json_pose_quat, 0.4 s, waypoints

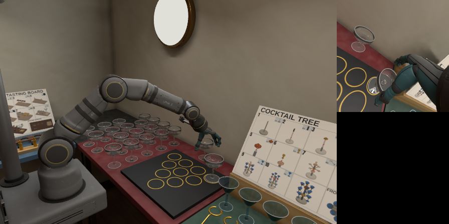R 631 -155 988, 0 0 -100, 97 -23 0, 81, tips 13 -16 101, 18 95 101, 3 96 102. Base. Camera -96 -742 1447, 62 73 -31, 77 -64 2
{"arm": {"position": [0.631, -0.155, 0.988], "rotation": [0.002, 0.784, 0.621, 0.001], "gripper": 0.081, "thumb": [0.013, -0.016, 0.101], "index": [0.018, 0.095, 0.101], "middle": [0.003, 0.096, 0.102]}, "base": [0.000, 0.000, 0.000]}

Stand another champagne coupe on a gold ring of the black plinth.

{"arm": {"position": [0.558, 0.007, 0.986], "rotation": [-0.002, 0.648, 0.762, 0.001], "thumb": [0.013, -0.017, 0.100]}, "base": [0.000, 0.000, -0.001]}
